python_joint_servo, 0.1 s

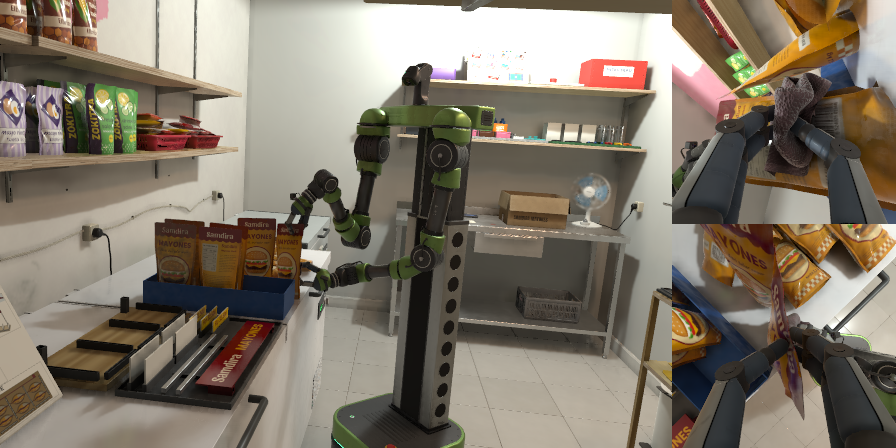R joints -22 7 134 -27 -101 168, 469 -177 1094, 7 -41 -91, -98 -17 0, 0, tips 0 -4 144, 12 12 150, -12 11 150. L joints -67 0 74 -83 -55 68, 439 -196 934, 81 -48 33, 51 31 -80, 0, tips 0 11 145, 12 -8 148, -12 -6 147. Torso joints 680. Base. Camera 1457 1576 1477, -55 -82 -17, -83 55 6
right.servo_j([-0.392, 0.119, 2.345, -0.478, -1.762, 2.933])
right.gripper.move(0.000)
right.move_thumb(0.000, -0.004, 0.144)
right.move_index(0.012, 0.012, 0.150)
right.move_middle(-0.012, 0.011, 0.150)
left.servo_j([-1.170, 0.008, 1.284, -1.443, -0.957, 1.185])
left.gripper.move(0.000)
left.move_thumb(0.000, 0.011, 0.145)
left.move_index(0.012, -0.008, 0.148)
left.move_middle(-0.012, -0.006, 0.147)
torso.move(0.680)
base.move(0.000, 0.000, 0.000)

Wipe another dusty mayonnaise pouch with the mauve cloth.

right.servo_j([-0.393, 0.120, 2.345, -0.480, -1.764, 2.932])
right.move_thumb(0.000, 0.014, 0.135)
right.move_index(0.012, -0.010, 0.139)
right.move_middle(-0.012, -0.011, 0.139)
left.servo_j([-1.145, -0.038, 1.300, -1.474, -0.901, 1.208])
left.move_thumb(0.000, -0.010, 0.134)
left.move_index(0.012, 0.013, 0.137)
left.move_middle(-0.012, 0.013, 0.138)
